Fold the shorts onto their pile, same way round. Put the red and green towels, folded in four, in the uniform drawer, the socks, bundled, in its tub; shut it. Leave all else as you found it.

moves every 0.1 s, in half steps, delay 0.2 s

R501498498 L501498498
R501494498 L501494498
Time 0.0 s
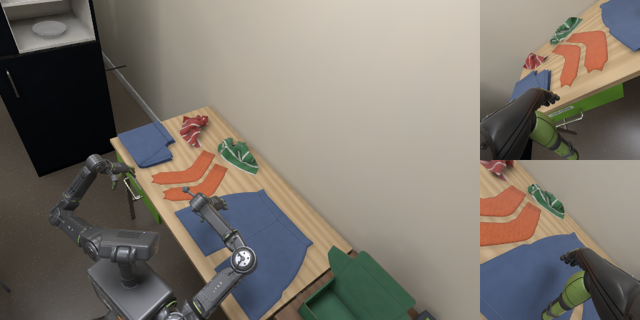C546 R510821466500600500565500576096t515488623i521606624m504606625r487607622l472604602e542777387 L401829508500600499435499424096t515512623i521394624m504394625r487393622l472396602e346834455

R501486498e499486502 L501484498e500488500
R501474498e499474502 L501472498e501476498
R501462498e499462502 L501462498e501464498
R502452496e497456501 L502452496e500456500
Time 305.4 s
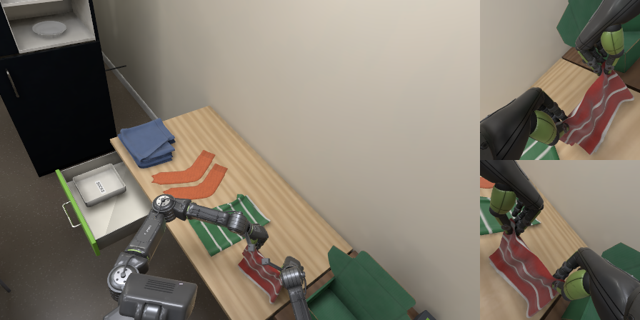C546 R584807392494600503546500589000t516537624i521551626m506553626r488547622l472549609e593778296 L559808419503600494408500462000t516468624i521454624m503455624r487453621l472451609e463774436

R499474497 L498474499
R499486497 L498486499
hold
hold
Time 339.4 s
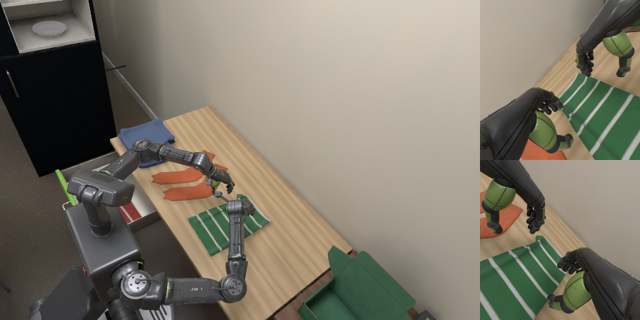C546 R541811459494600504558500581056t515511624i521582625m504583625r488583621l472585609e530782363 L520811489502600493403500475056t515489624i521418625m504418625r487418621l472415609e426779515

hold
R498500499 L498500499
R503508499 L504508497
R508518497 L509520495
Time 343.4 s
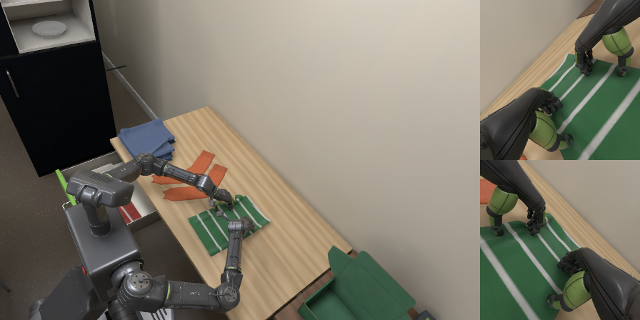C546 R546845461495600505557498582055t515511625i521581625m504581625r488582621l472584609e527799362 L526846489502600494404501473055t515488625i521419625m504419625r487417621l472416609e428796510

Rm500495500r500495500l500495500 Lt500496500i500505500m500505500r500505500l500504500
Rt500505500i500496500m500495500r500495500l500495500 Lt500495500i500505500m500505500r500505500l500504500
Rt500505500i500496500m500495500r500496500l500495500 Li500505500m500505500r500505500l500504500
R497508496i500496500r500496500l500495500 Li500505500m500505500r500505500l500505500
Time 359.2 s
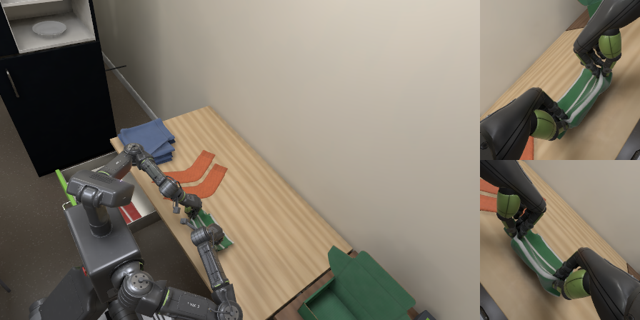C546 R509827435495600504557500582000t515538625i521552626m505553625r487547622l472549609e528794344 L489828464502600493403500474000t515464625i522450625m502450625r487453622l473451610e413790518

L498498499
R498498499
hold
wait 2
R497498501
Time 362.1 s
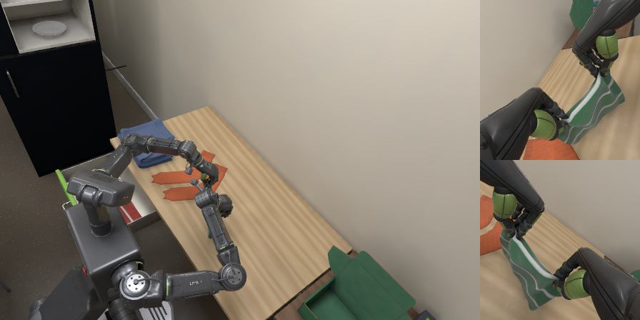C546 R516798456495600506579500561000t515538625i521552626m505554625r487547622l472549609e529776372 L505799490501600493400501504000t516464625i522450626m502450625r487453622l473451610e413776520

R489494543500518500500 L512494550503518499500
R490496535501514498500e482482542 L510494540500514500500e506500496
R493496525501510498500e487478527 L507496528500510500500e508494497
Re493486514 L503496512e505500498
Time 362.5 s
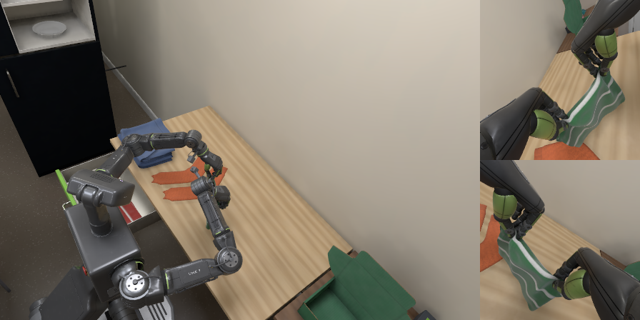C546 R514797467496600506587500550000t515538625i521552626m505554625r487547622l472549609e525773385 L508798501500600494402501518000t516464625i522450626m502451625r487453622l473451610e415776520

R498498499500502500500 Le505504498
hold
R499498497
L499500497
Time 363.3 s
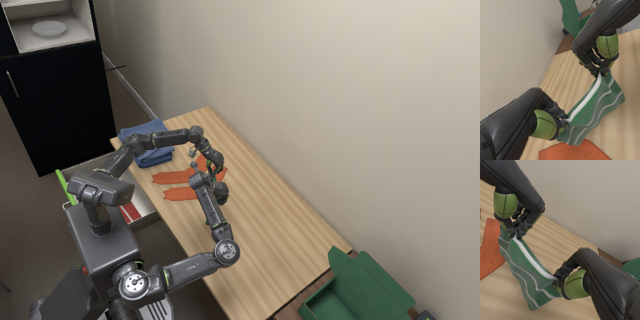C546 R513796471497600506589500545000t515538625i521552626m505554625r487547622l472549609e523770389 L509798506499600493403501523000t516464625i522450626m502451625r487453622l473451610e416776519

hold
hold
hold
hold
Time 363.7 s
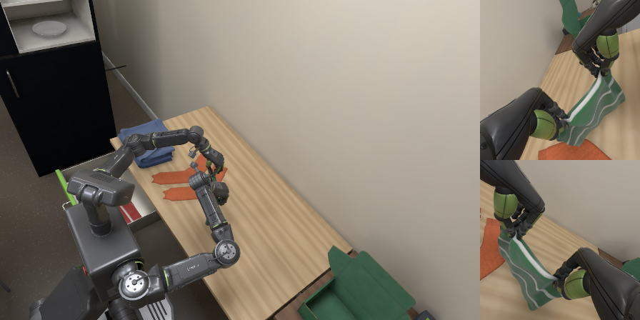C546 R513797470497600506589500545000t515538625i521552626m505554625r487547622l472549609e523770389 L509798505499600493403501523000t516464625i522450626m502451625r487453622l473451610e416776519

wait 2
B496502507
B487506519
R495496497 B477510533
B469513546
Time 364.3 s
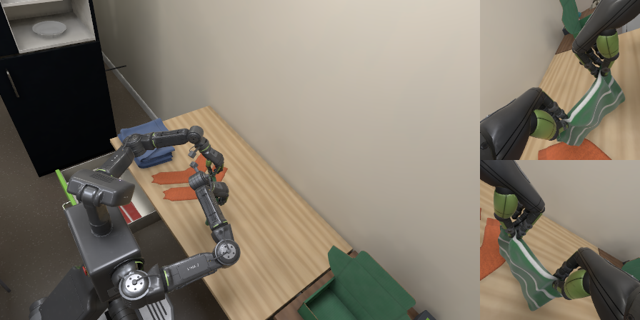C546 R513797471497600506589500546000t515538625i521552626m505554625r487547622l472549609e523770390 L508798506499600493402500522000t516464625i522450626m502451625r487453622l473451610e414776519

B462516558
R496496498500500500500 B456518566
B452519570
B452519571
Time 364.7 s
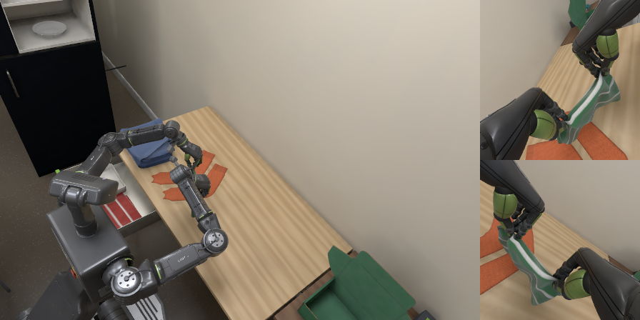C546 R487796480496600506582500557000t515538625i521552626m505554625r487547622l472549609e509770401 L478798514500600494400501509000t516464625i522450626m502451625r487453622l473451610e383776515

B453518570
B456517565
B461515558
B468513548
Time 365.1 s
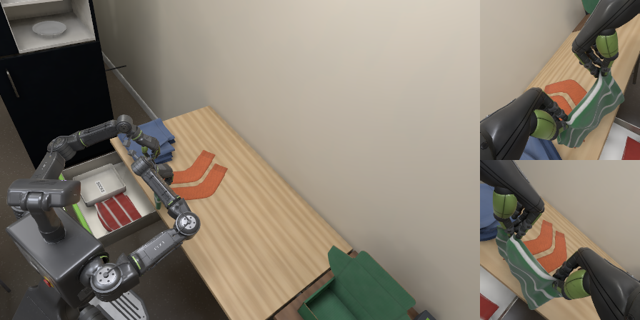C546 R445796489495600505568500574000t515538625i521552626m505554625r487547622l472549609e483770416 L428798520502600493401501487000t515464625i522450626m502450625r487453622l473451610e337776500

B477510535
B487506520
hold
hold
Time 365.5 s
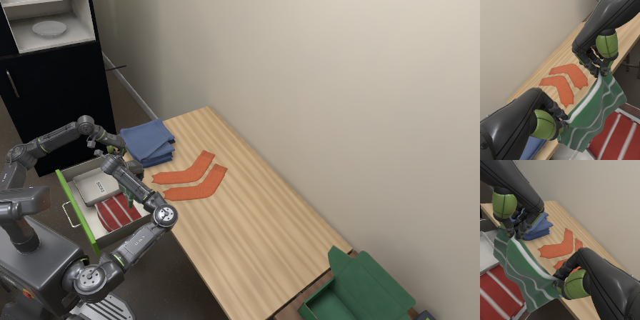C546 R415796488495600504556500583000t515538625i521552626m505553625r487547622l472549609e464771422 L394797516503600494404501472000t515464625i522450626m502451625r487453622l473451610e307776484

hold
hold
hold
hold
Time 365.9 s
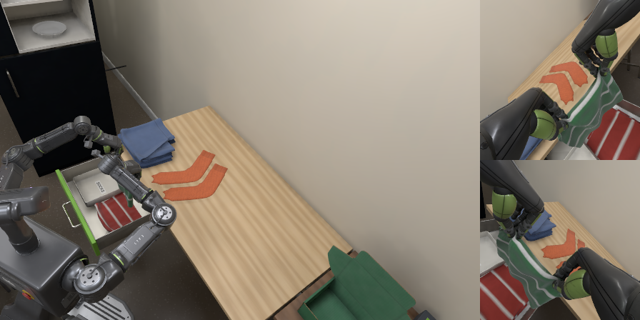C546 R415797489494600504555500583000t515538625i521552626m505553625r487547622l472549609e463771422 L393798517502600494404500471000t515464625i522450626m502451625r487453622l473451610e305776483

hold
hold
hold
hold
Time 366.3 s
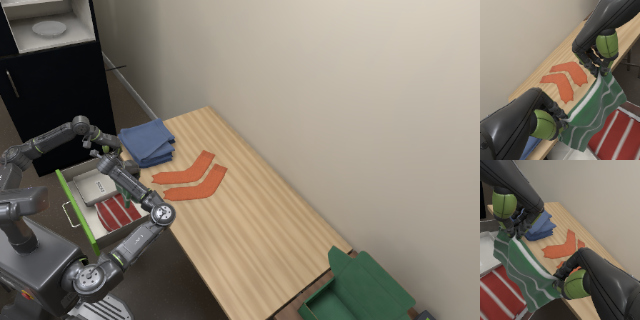C546 R413796488494600504555500584000t515538625i521552626m505553625r487547622l472549609e463770423 L392798516503600494404501471000t515463625i522450626m502451625r487453622l473451610e304776482

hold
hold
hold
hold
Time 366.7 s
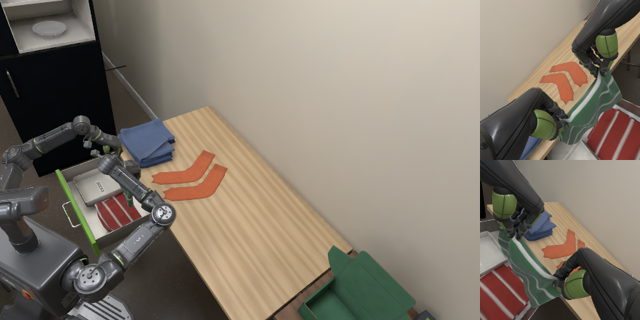C546 R414797488494600504555500583000t515538625i521552626m505553625r487547622l472549609e463770423 L392798516503600494404501471000t515463625i522450626m502451625r487453622l473451610e304776482

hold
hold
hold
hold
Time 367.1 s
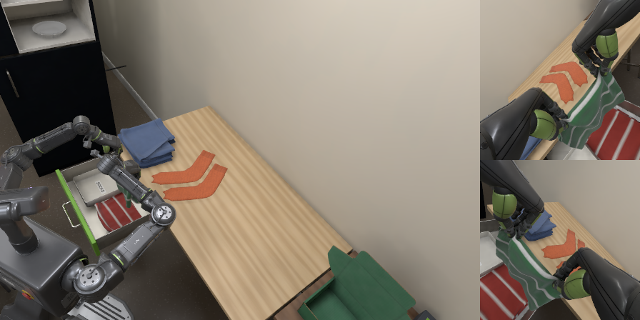C546 R414796488494600504555500583000t515538625i521552626m505553625r487547622l472549609e463770423 L392798516503600494404501471000t515463625i522450626m502451625r487453622l473451610e304776482

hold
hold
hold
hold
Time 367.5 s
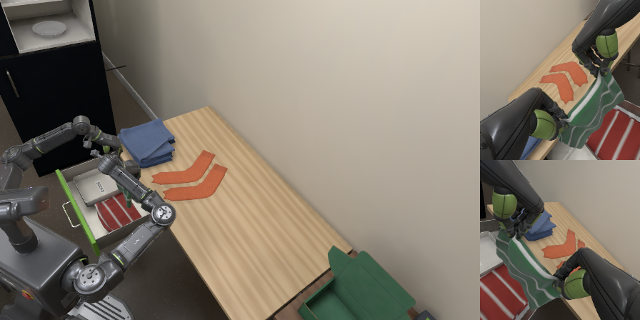C546 R414796488494600504555500583000t515538625i521552626m505553625r487547622l472549609e463770423 L392798516503600494404501471000t515463625i522450626m502451625r487453622l473451610e304776482

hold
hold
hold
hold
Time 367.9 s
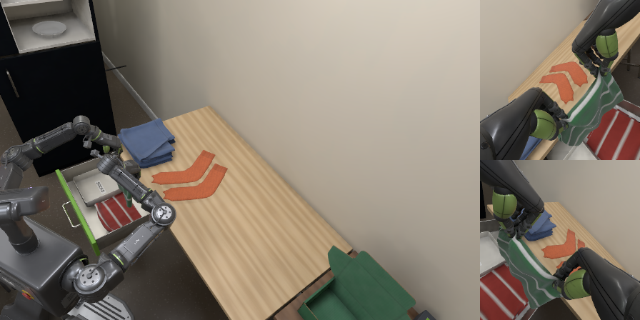C546 R414796488494600504555500583000t515538625i521552626m505553625r487547622l472549609e463770423 L392798516503600494404501471000t515463625i522450626m502451625r487453622l473451610e304776482

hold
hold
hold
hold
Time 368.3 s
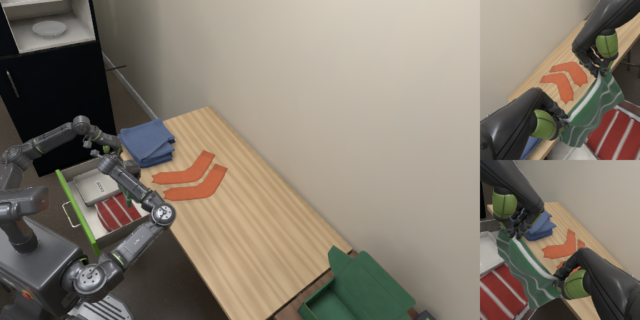C546 R414796488494600504555500583000t515538625i521552626m505553625r487547622l472549609e463770423 L392798516503600494404501471000t515463625i522450626m502451625r487453622l473451610e304776482

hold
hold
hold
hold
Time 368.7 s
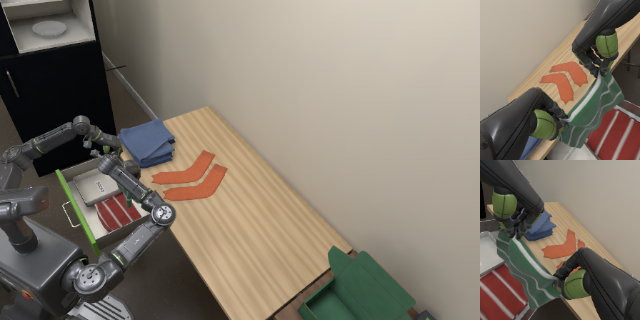C546 R414796488494600504555500583000t515538625i521552626m505553625r487547622l472549609e463770423 L392798516503600494404501471000t515463625i522450626m502451625r487453622l473451610e304776482

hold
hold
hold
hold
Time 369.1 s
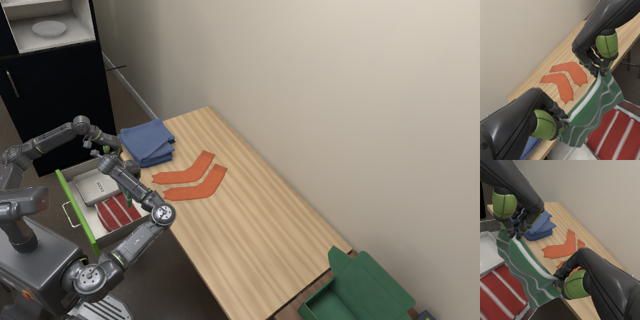C546 R414796488494600504555500583000t515538625i521552626m505553625r487547622l472549609e463770423 L392798516503600494404501471000t515463625i522450626m502451625r487453622l473451610e304776482

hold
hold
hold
R499506497 L499504497
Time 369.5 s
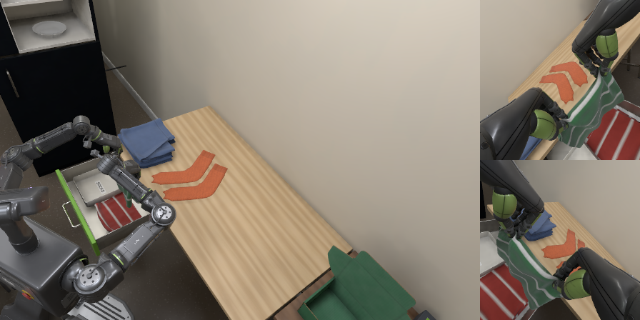C546 R414796488494600504555500583000t515538625i521552626m505553625r487547622l472549609e463770423 L392798516503600494404501471000t515463625i522450626m502451625r487453622l473451610e304776482

R499514497e504496497 L499514497
R501524498e507490494 L500526500
R503530499e506504496 L500532500
R500534500500498500500e503516499 L500534500500498500500
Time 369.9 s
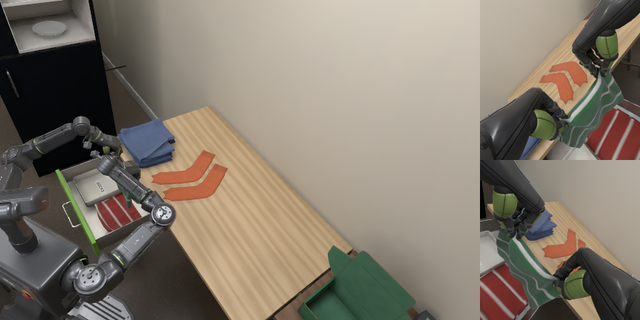C546 R413798488494600504555500584000t515538625i521552626m505553625r487547622l472549609e463770422 L392799516503600494404501471000t515463625i522450626m502451625r487453622l473451610e304777482

R502536501 L502534501
R503538499 L502536501
R502534501 L502532501
R504534502 L502534501
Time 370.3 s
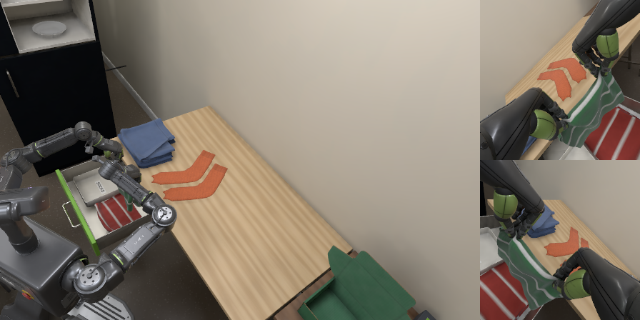C546 R413806489494600503554500584000t515538625i521552626m505553625r487547622l472549609e464773422 L392808517503600493404501470000t515463625i522450626m502451625r487453622l473451610e303781482

R506536501 L502536501
R506534501 L504536500502498501500
R506534501500498500500 L504534500
R509534504 L507532503
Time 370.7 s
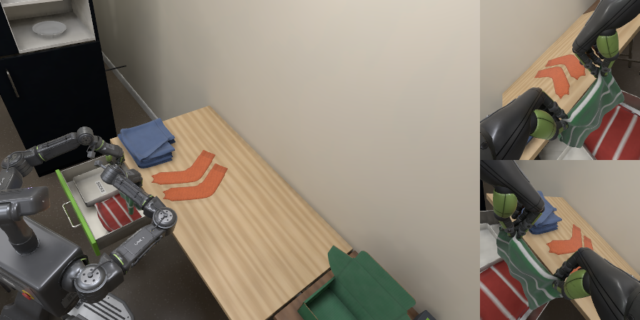C546 R414814490494600504554500584000t515538625i521552626m505553625r487547622l472549609e464777421 L392816518503600494404501471000t515463625i522450626m502451625r487453622l473451610e302785481

R511534505 L510532507
R514530507 L514530509
R516530508 L517528510
R517530510 L517528510
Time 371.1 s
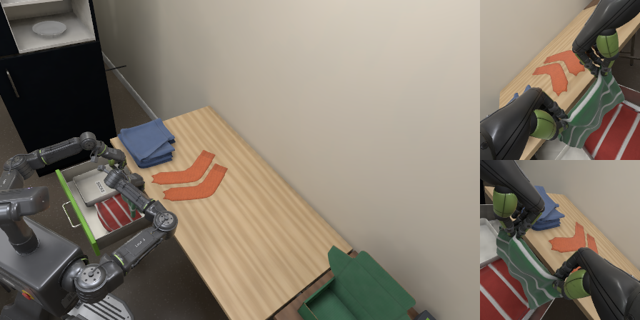C546 R416822492494600503554500584000t515538625i521552626m505553625r487547622l472549609e465782420 L393824519502600494405501470000t516463625i522450626m502451625r487453622l473451610e304788481

R516530508 L514530509
R512532503 L509532504
R504532500 L506534501
R497534496 L499532497e501508498
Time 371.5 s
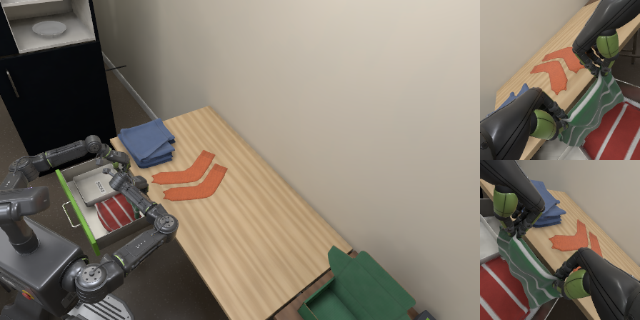C546 R419830494494600503554500584000t515538625i521552626m505553625r487547622l472549609e465786419 L397831522502600494405501470000t516463625i522450626m502451625r487453622l473451610e308791481

R494534493 L493532492
R490532489 L490532489
R486530487 L486532487
R483526483 L483526485
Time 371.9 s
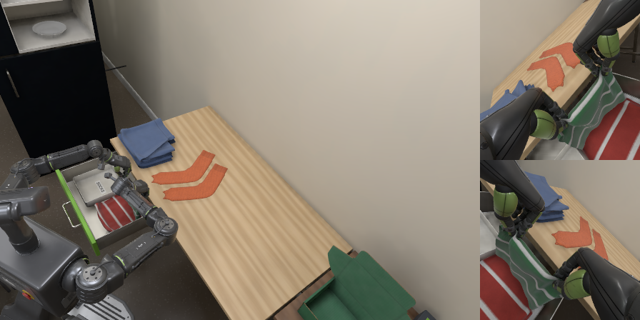C546 R419838494494600503554500584000t515538625i521552626m505553625r487547622l472549609e465790419 L397839522503600494405501470000t516462625i522449626m502453624r487453622l473451610e308794480

R478524481 L480524482
R476520480 L479522479
R477520478 L476520480
R479522479 L476520480
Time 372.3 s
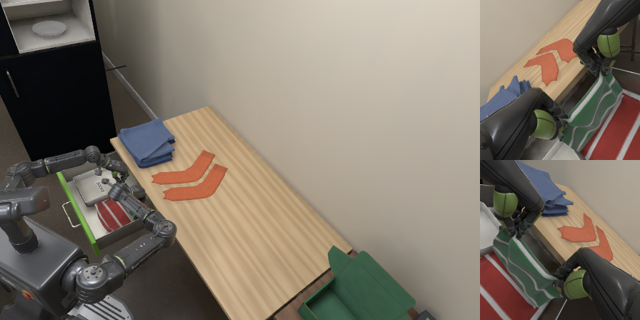C546 R415844491494600503554500584000t515538625i521552626m505553625r487547622l472549609e464794418 L393845519503600494405501470000t516462625i522449626m502453624r487453622l473451610e303797478

R478522481 L478522481
R478522481 L480524482
R478522481 L478524481
R479524479 L478522481
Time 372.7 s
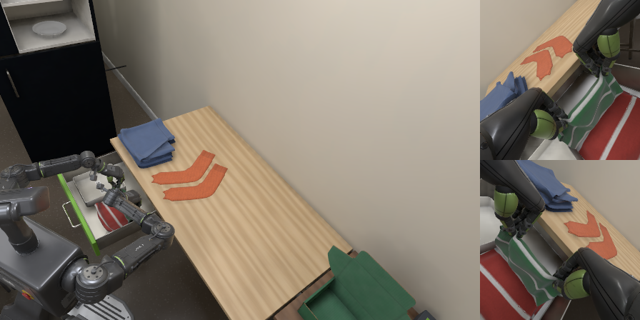C546 R410849487494600503554500584000t515538625i521552626m505553625r487547622l472549609e462798418 L388851515503600494405501470000t516462625i522449626m502453624r487453622l473451610e297799476

R479524479 L478522481
R480522482e490510502 L478522481
R480522482e488510503 L478522481
R478522481e486514502 L480522482
